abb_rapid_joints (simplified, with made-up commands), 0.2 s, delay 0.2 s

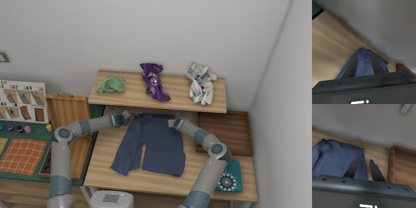R joints 99 30 -118 78 -113 39 -122, 877 -211 106, 64 10 -76, 14 -99 -1, 44. L joints 99 21 -122 74 66 -27 116, 888 90 103, 66 -28 -70, 37 -68 63, 46. Torso joints 641. Base. Camera -268 -207 1637, 64 7 -76, 10 -100 -1
T_ROB_R: MoveAbsJ [98.9,30.3,-118.3,77.8,-112.6,38.7,-122.3], v10, fine, tool0;
T_ROB_R: g_MoveTo 44.4;
T_ROB_L: MoveAbsJ [98.7,21.0,-122.1,74.2,66.3,-27.5,115.6], v10, fine, tool0;
T_ROB_L: g_MoveTo 46.2;
Set_torso [641.4];
Set_base [0.0,0.0,0.0];

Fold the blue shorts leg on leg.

T_ROB_R: MoveAbsJ [103.3,33.5,-118.2,86.6,-108.6,44.9,-119.5], v200, fine, tool0;
T_ROB_R: g_MoveTo 48.5;
T_ROB_L: MoveAbsJ [102.5,24.7,-123.8,84.0,61.0,-29.8,108.0], v200, fine, tool0;
T_ROB_L: g_MoveTo 49.2;
Set_base [0.0,0.1,0.0];
